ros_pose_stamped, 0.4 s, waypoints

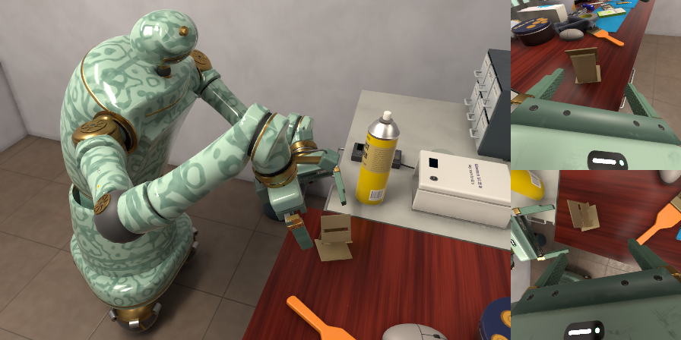R 700 -340 894, 26 28 -92, 43 -89 -15, 110. L 710 -204 806, 41 -83 -36, -90 -31 -31, 110. Camera 797 -871 1390, -26 76 -59, 95 32 0
right_pose: {position: {x: 0.7002, y: -0.3400, z: 0.8944}, orientation: {x: -0.958, y: -0.206, z: -0.162, w: 0.112}}
right_gripper: {position: 0.1098}
left_pose: {position: {x: 0.7096, y: -0.2036, z: 0.8064}, orientation: {x: 0.619, y: -0.547, z: 0.522, w: 0.213}}
left_gripper: {position: 0.1100}

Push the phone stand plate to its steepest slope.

right_pose: {position: {x: 0.6997, y: -0.3406, z: 0.8948}, orientation: {x: -0.958, y: -0.207, z: -0.162, w: 0.112}}
left_pose: {position: {x: 0.6651, y: -0.1933, z: 0.8194}, orientation: {x: 0.555, y: -0.611, z: 0.542, w: 0.158}}
